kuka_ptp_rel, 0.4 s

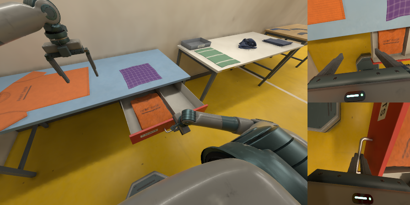R joints 3 58 -36 135 -146 85 -34, 388 -331 704, 25 -1 -97, 97 -1 25, 12. L joints 105 20 -91 72 102 -98 53, 702 111 1097, 0 0 -100, 0 -100 0, 128. Torso joints 687. Base. Head -25 48. Camera 127 -34 1410, 60 -28 -75, -42 -91 0

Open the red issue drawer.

R: PTP_REL {A1 -1.65, A2 0.80, A3 0.00, A4 1.43, A5 -1.00, A6 -0.38, A7 1.04}
R: GRIP(0.0)
L: PTP_REL {A1 0.01, A2 0.03, A3 0.01, A4 0.07, A5 0.01, A6 0.00, A7 0.04}
